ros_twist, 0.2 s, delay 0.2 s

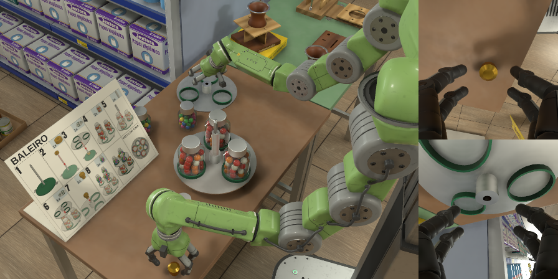R 645 -481 75, 43 -39 -81, 68 73 0, 78, tips 18 -47 147, 18 47 147, -18 47 147, -18 -47 146. L 483 279 68, 0 0 -100, -100 5 0, 60, tips 18 38 146, 18 -38 146, -18 -38 146, -18 38 147. Base. Camera 206 823 1197, 21 -65 -73, -95 -31 0

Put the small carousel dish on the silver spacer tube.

right_twist: {linear: {x: -0.008, y: -0.004, z: -0.074}, angular: {x: -0.04, y: -0.01, z: 0.00}}
right_gripper: {position: 0.056}
right_thumb: {thumb_x: 0.000, thumb_y: 0.047, thumb_z: 0.000}
right_index: {index_x: 0.000, index_y: -0.047, index_z: 0.000}
right_middle: {middle_x: 0.000, middle_y: -0.047, middle_z: 0.000}
right_ring: {ring_x: 0.000, ring_y: 0.047, ring_z: 0.000}
left_twist: {linear: {x: 0.000, y: 0.001, z: 0.024}, angular: {x: 0.00, y: 0.00, z: -0.02}}
left_gripper: {position: 0.061}
left_thumb: {thumb_x: 0.000, thumb_y: 0.000, thumb_z: 0.000}
left_index: {index_x: 0.000, index_y: 0.000, index_z: 0.000}
left_middle: {middle_x: 0.000, middle_y: 0.000, middle_z: 0.000}
left_ring: {ring_x: 0.000, ring_y: 0.000, ring_z: 0.000}
cmd_vel: {linear: {x: 0.000, y: 0.000}, angular: {z: 0.00}}
